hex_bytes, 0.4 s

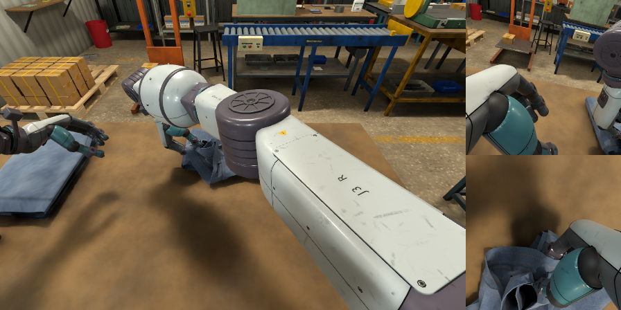R -122 503 591, 88 47 0, -47 88 0, 0, tips 24 54 151, 32 74 155, 6 73 153. L -389 421 495, 65 73 20, 30 0 -95, 45, tips 21 -25 153, 30 -91 155, 6 -91 155. Base. Head 0 43. Camera 592, 0 68 73, 100 0 0

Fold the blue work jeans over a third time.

80083E7F37B5801801FED8008008008008008008008008008008008008008008009E4800800800800800800800800800800800800800800
